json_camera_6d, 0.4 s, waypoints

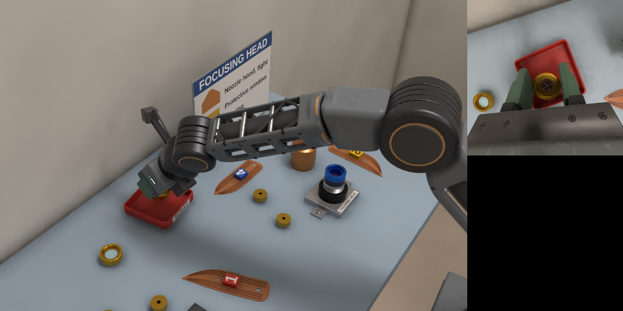R -143 49 1014, -45 35 82, 67 -47 58, 39. Camera 753, 0 -77 -64
{"arm": {"position": [-0.143, 0.049, 1.014], "rotation": [-0.590, -0.807, 0.023, 0.668, -0.472, 0.575], "gripper": 0.039}}

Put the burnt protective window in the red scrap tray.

{"arm": {"position": [-0.143, 0.054, 1.021], "rotation": [-0.589, -0.807, 0.023, 0.668, -0.471, 0.576], "gripper": 0.000}}
